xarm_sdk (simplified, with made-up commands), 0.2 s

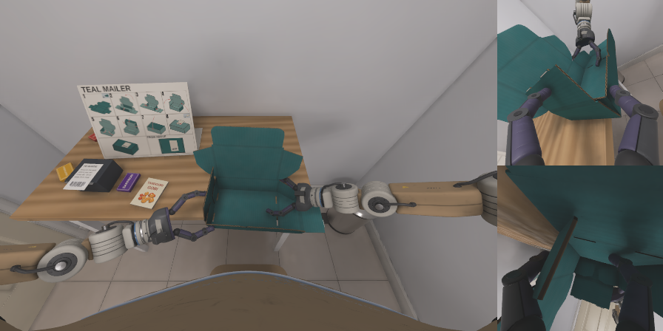R 377 -86 889, 31 78 -55, -95 20 -25, 93, tips 0 -55 146, 0 54 147. L 289 130 957, 42 -89 -20, -72 -19 -67, 93, tips 0 55 146, 0 -54 147. Base. Head 0 52. Camera 88 1 1435, 62 0 -78, 0 -100 0
right.set_servo_cartesian([377.2, -85.6, 889.3, -155.3, 53.1, -82.0])
right.set_gripper_position(624)
right.move_thumb(0.0, -55.1, 146.1)
right.move_index(0.0, 54.0, 146.8)
left.set_servo_cartesian([288.7, 129.7, 956.7, -106.4, -45.5, -142.8])
left.set_gripper_position(627)
left.move_thumb(0.0, 55.2, 146.1)
left.move_index(0.0, -54.4, 146.7)
base.move(0.0, 0.0, 0.0)
head.move(0.0, 51.7)

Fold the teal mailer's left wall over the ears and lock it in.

right.set_servo_cartesian([378.1, -88.1, 876.7, -152.3, 51.0, -80.0])
right.set_gripper_position(631)
right.move_thumb(0.0, -53.1, 146.1)
right.move_index(0.0, 56.2, 148.2)
left.set_servo_cartesian([299.1, 113.4, 954.7, -113.6, -44.8, -143.2])
left.set_gripper_position(621)
left.move_thumb(0.0, 54.4, 146.2)
left.move_index(0.0, -54.3, 146.7)
base.move(0.1, -0.1, 0.0)
